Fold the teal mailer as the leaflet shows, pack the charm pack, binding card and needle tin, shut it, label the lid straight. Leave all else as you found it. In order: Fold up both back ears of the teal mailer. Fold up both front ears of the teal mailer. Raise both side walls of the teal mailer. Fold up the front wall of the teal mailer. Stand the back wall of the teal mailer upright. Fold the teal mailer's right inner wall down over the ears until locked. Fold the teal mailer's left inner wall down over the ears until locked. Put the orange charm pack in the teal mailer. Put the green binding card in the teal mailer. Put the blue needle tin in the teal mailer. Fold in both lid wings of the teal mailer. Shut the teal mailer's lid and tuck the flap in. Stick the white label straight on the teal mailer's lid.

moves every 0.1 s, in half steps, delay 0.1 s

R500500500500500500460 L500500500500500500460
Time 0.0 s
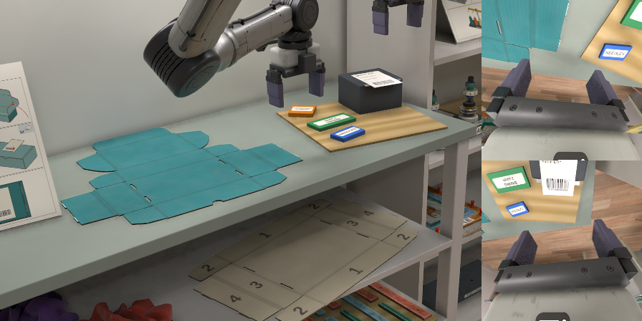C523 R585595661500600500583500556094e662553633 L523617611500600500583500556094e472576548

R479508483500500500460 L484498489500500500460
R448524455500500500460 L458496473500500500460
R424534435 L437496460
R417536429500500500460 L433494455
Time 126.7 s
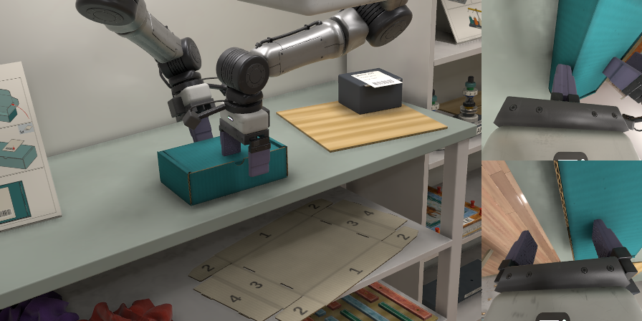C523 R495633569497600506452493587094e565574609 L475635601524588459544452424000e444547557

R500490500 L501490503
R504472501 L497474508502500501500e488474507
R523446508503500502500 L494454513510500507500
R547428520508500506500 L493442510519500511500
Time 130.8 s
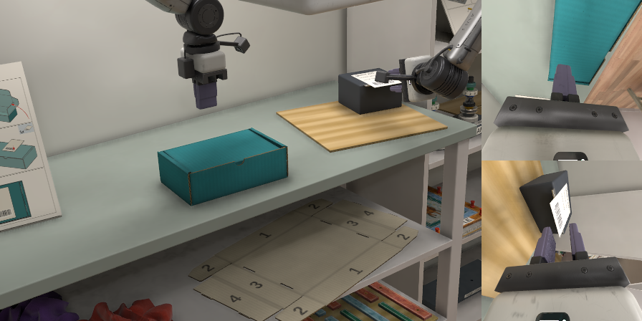C523 R584624658465527590491404525026e637540612 L478613593501600499549499413000e425517555

R485512536
R487508537e478510514
R488506535
R490502522
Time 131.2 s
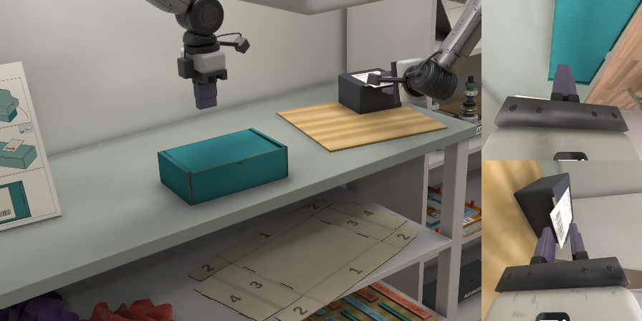C523 R581627666465526590491403524026e633543614 L478613593500600499549499413000e425518555

hold
hold
R503500499501500498492
hold
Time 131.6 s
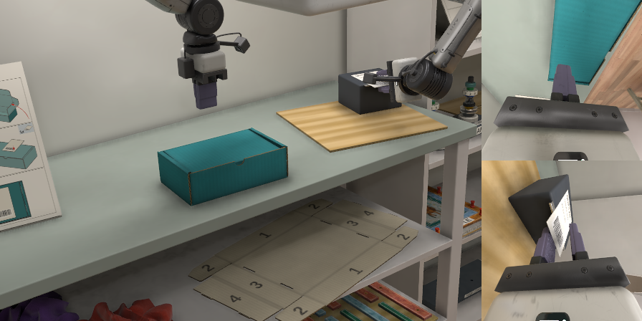C523 R580627668465526590491403524026e633543615 L478612593500600499549499413000e425517555

R500500500
hold
R500500500500500500492
R500500500
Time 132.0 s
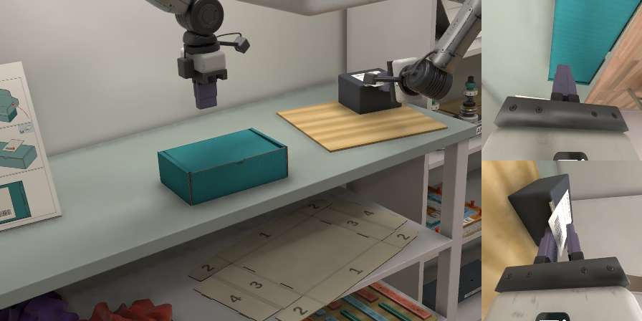C523 R580627668465526590490403524014e633543615 L478612593500600499549499413000e425517555

R500500500500500500496
hold
R500500500500500500497
hold
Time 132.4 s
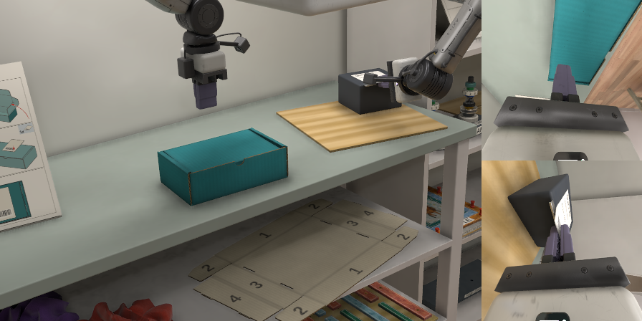C523 R580627668465526590490403524001e633543615 L478612593500600499549499413000e425517555

hold
hold
R500500500500500500500
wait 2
R502500501
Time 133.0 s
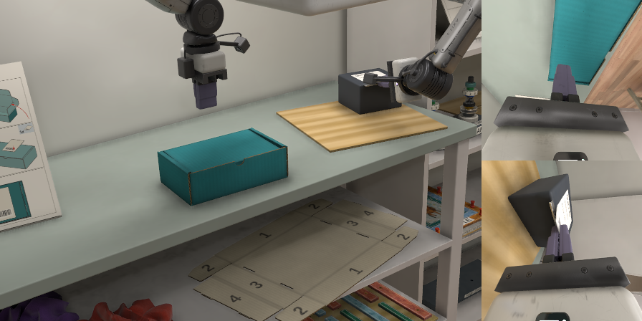C523 R580627668465526590491403524000e633543615 L478612593500600499549499413000e425517555

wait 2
R501456496
R496418485
R478422461
R453452437500498500500
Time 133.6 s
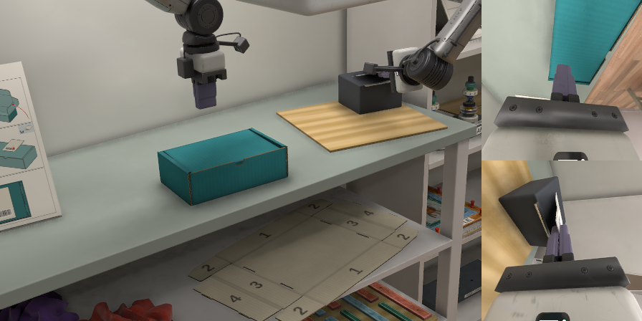C523 R580616666466526590490403524000e639535613 L478612594501600499549499413000e425517555

R435480421500496500500
R433496417e477528506
R431502416501496503500e467536509
R431504416502494501500
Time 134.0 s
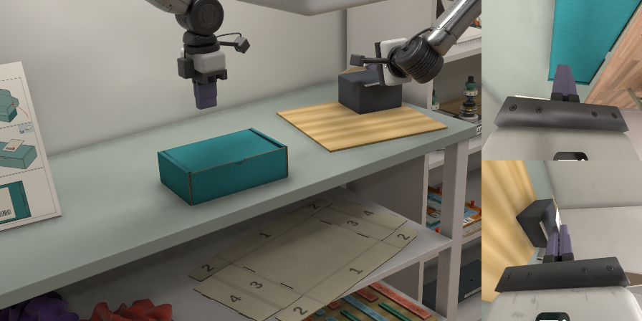C523 R567612649464526590490403524000e635539614 L478612593500600499549499413000e425517555

R433506414
R433504414500496500500
R431502416499496502500e455554499
R433504417500496500500e451556498
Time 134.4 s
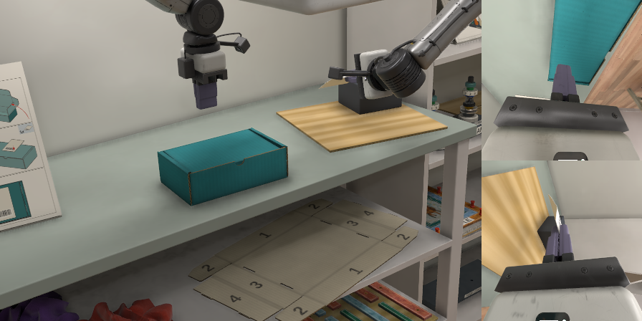C523 R552613631461526588489403524000e627550614 L478613593500600499549499413000e425517555

R433504417500496500500e445560492
R433504414500494500500e444562487
R433504414e439564483
R433504417500496500500e436564477
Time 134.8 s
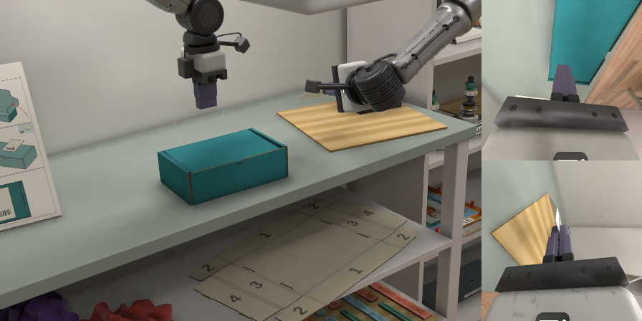C523 R538614612458526587489403523000e615564611 L478613593500600499549499413000e425517555

R431504416500496500500e432562472
R429504419500496500500e427558468
R421506428500494500500e432560457
R412508441e438558449
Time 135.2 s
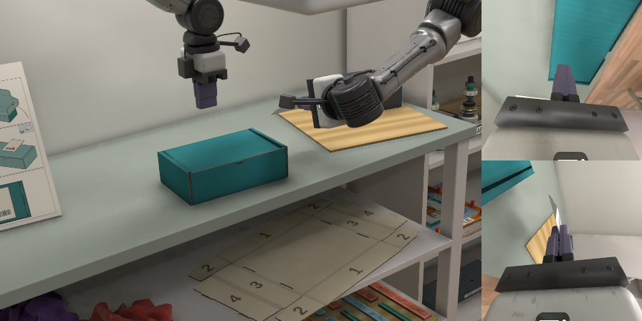C523 R523614595456526586488403523000e600577604 L478612593500600499549499413000e425517555

R406510454500496500500e427548454
R399510464500496500500e417536466
R397512470500496500500e410530469
R405512470e416524468
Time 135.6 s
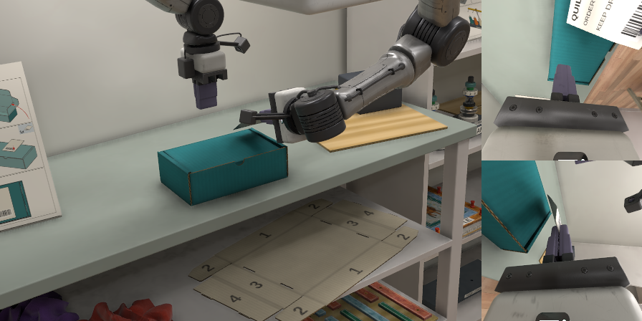C523 R502617585453526585487403522000e583586595 L478613593500600499549499413000e425517555

R441506480e448512480
hold
hold
hold
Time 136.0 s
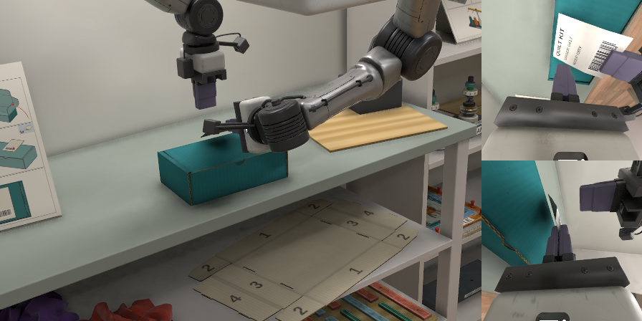C523 R492618582453526584487403522000e576587592 L478612593500600499549499413000e425517555

R498514499499498502500 L514518504
R499528497499496502500 L528538509
R507534493 L532550510502498501500
R509532489 L523552508
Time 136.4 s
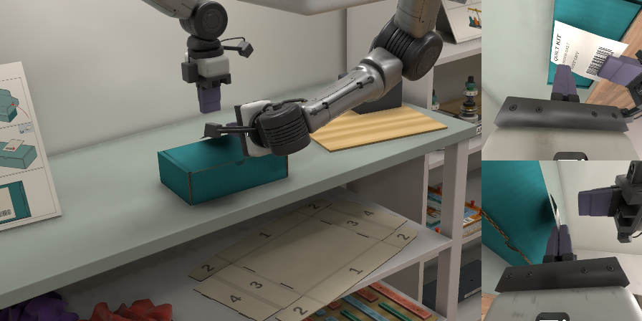C523 R492622582451526583487403523000e577588591 L481618595500600499550499413000e429523557

R505530489 L511554505e520552499
R504526491 L504554501e511560488
L503550499
R502504497500500500513 L500540500
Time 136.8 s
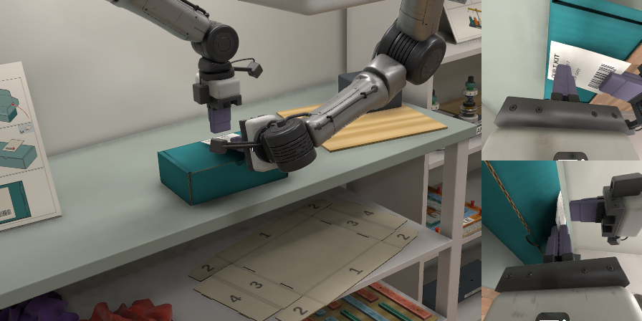C523 R493627580451526583487403522000e577589589 L484629595500600500550500414000e433534556

R500500500 L501520503
L499512502
hold
hold
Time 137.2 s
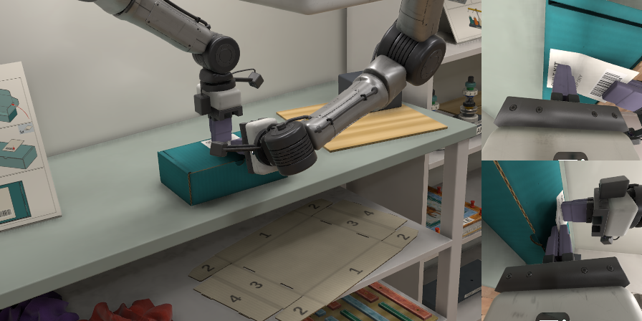C523 R493628580451526583487403522008e577589588 L484632595500600500550500414000e433536556

hold
hold
hold
hold
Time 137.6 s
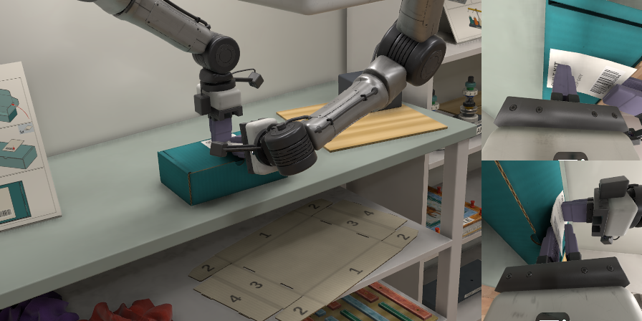C523 R493628579451526583487403522013e577589588 L484632595500600500550500414000e433536556

hold
hold
R503500502
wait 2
R500498500
hold
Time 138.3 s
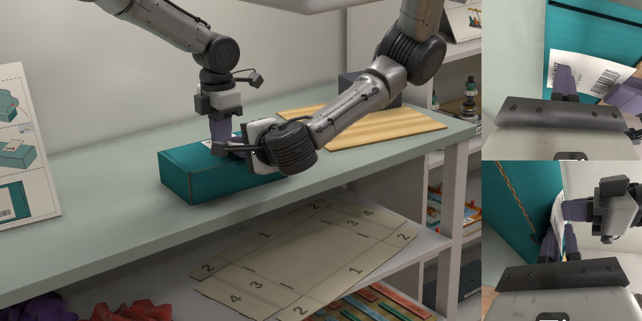C523 R493628580451526583487403522013e577589589 L484632595500600500550500414000e433536556

hold
R516498477
R531494453498500499500e511508483
R543488450493500496500
